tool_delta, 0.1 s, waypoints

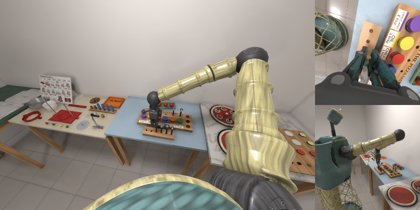R -21 614 496, -1 100 0, 19 0 98, 13. Base. Head -24 41. Camera 741, 0 66 75, 100 0 0

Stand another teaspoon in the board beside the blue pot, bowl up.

R492512472500500500494 B500500500 E504499
